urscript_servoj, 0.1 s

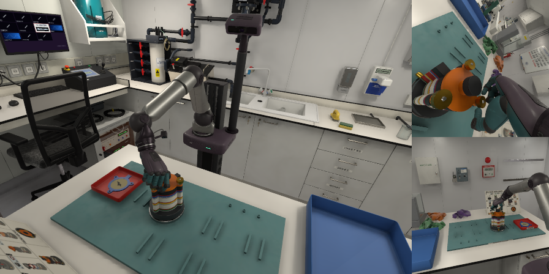R joints -8 37 -11 71 49 56 -108, 681 110 163, 34 -8 -94, 18 98 -2, 20, tips 16 22 106, 17 71 108, 6 44 74, -10 40 66, -21 39 60. Torso joints 695. Base. Camera 1087 473 661, -81 -35 -47, -43 90 6
servoj([-0.1379, 0.6481, -0.1927, 1.2365, 0.8468, 0.9751, -1.8917])
rq_move(202)
set_thumb([0.016, 0.022, 0.106])
set_index([0.017, 0.071, 0.108])
set_middle([0.006, 0.044, 0.074])
set_ring([-0.010, 0.040, 0.066])
set_little([-0.021, 0.039, 0.060])
set_torso([0.695])
set_base([0.000, 0.000, 0.0000])

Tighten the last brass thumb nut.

servoj([-0.0209, 0.8155, -0.0899, 0.9472, 0.8017, 1.3708, -2.1799])
set_index([0.016, 0.072, 0.107])
set_ring([-0.010, 0.041, 0.066])
set_little([-0.021, 0.039, 0.059])
set_base([0.000, 0.000, -0.0001])
